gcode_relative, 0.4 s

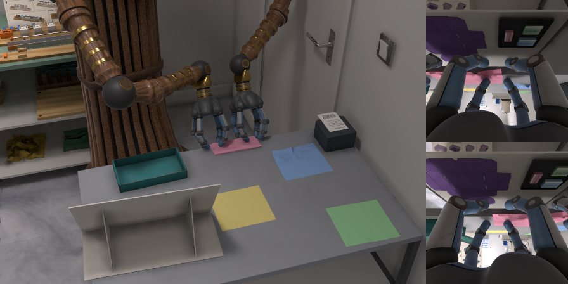R 492 122 4, 57 -15 -81, 73 54 41, 55, tips 0 -38 179, 37 0 179, 0 38 179, -37 0 179. L 532 276 4, 56 -15 -81, -38 83 -42, 56, tips 0 38 179, 38 0 179, 0 -38 179, -37 0 179. Base. Camera 1887 -675 1296, -68 39 -62, 50 86 -1

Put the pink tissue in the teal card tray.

T1 G91 G1 X3.8 Y-0.3 Z-6.1 A-4.7 B-17.5 C0.8 S31.5
T1 M100 (thumb) 0.0 12.2 0.0
T1 M100 (index) -13.3 0.0 0.1
T1 M100 (middle) -0.4 -13.8 0.2
T1 M100 (ring) 12.9 -0.3 0.6
T2 G91 G1 X4.1 Y-2.6 Z-5.0 A-4.6 B-17.6 C0.5 S26.6
T2 M100 (thumb) 0.0 -15.1 0.4
T2 M100 (index) -15.2 0.1 -0.3
T2 M100 (middle) -0.4 16.0 -0.4
T2 M100 (ring) 14.7 0.0 -0.4
